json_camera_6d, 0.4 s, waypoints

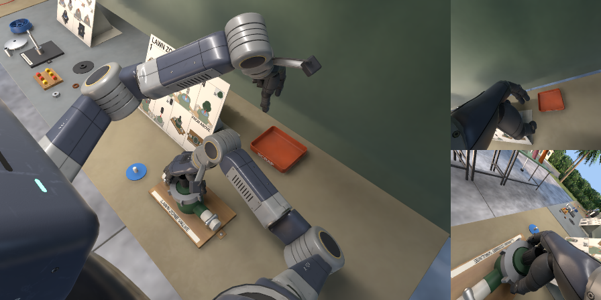R -111 103 850, 4 62 78, -94 -24 24, 89, tips 15 -5 124, 21 99 125, 4 98 125, -13 93 121, -28 92 108. L 105 -120 689, 4 62 78, -41 72 -56, 46, tips 15 -17 124, 24 -77 125, 7 -78 125, -10 -40 67, -21 -39 60. Base. Camera 831, -4 -62 -78
{"right": {"position": [-0.111, 0.103, 0.850], "rotation": [-0.340, 0.744, -0.576, -0.940, -0.242, 0.242], "gripper": 0.089, "thumb": [0.015, -0.005, 0.124], "index": [0.021, 0.099, 0.125], "middle": [0.004, 0.098, 0.125], "ring": [-0.013, 0.093, 0.121], "little": [-0.028, 0.092, 0.108]}, "left": {"position": [0.105, -0.120, 0.689], "rotation": [0.913, 0.293, -0.284, -0.406, 0.725, -0.557], "gripper": 0.046, "thumb": [0.015, -0.017, 0.124], "index": [0.024, -0.077, 0.125], "middle": [0.007, -0.078, 0.125], "ring": [-0.010, -0.040, 0.067], "little": [-0.021, -0.039, 0.060]}, "base": [0.000, 0.000, 0.000]}

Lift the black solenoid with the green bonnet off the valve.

{"right": {"position": [-0.108, 0.066, 0.799], "rotation": [-0.515, 0.684, -0.516, -0.856, -0.381, 0.350], "gripper": 0.074, "thumb": [0.017, 0.033, 0.123], "index": [0.020, 0.075, 0.127], "middle": [0.004, 0.086, 0.126], "ring": [-0.012, 0.090, 0.122], "little": [-0.028, 0.093, 0.108]}, "left": {"position": [0.101, -0.123, 0.690], "rotation": [0.909, 0.300, -0.289, -0.414, 0.722, -0.555], "gripper": 0.046, "thumb": [0.015, -0.016, 0.124], "index": [0.024, -0.077, 0.125], "middle": [0.007, -0.078, 0.125], "ring": [-0.010, -0.040, 0.067], "little": [-0.021, -0.039, 0.060]}, "base": [0.000, 0.000, 0.000]}
